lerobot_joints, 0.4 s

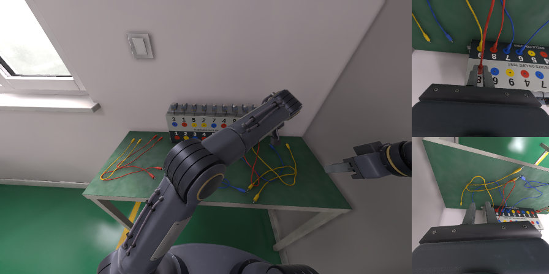R joints -6 -26 -14 102 -11 75 -31, 317 -350 1005, 47 17 -86, -32 95 1, 22. L joints -59 57 -18 44 -25 71 51, 548 -192 961, 57 1 -82, -1 100 0, 11. Torso joints 313. Base. Camera 55 4 1334, 75 5 -66, 6 -100 0
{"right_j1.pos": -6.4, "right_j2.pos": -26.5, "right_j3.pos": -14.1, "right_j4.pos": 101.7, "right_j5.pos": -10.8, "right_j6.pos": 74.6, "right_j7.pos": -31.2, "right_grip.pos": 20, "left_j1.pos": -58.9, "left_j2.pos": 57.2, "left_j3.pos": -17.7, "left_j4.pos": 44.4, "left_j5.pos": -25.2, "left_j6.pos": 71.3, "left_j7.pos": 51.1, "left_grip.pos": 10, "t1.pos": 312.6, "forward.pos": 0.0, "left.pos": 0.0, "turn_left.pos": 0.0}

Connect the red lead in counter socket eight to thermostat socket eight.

{"right_j1.pos": -6.4, "right_j2.pos": -26.5, "right_j3.pos": -14.1, "right_j4.pos": 101.7, "right_j5.pos": -10.8, "right_j6.pos": 74.6, "right_j7.pos": -31.2, "right_grip.pos": 20, "left_j1.pos": -56.4, "left_j2.pos": 60.2, "left_j3.pos": -17.7, "left_j4.pos": 41.8, "left_j5.pos": -25.2, "left_j6.pos": 69.4, "left_j7.pos": 49.7, "left_grip.pos": 0, "t1.pos": 312.6, "forward.pos": 0.1, "left.pos": 0.0, "turn_left.pos": 0.0}
